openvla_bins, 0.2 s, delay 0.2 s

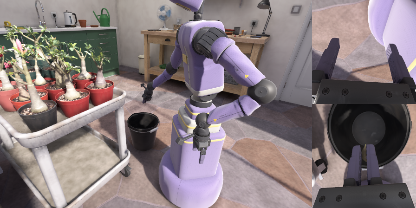R -94 -19 1362, -33 62 71, 75 -29 60, 8. L 187 224 745, -1 89 45, -15 -45 88, 68. Camera 1061, 2 -89 -45

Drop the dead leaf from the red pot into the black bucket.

127 141 134 128 128 128 29 128 141 134 128 128 128 255
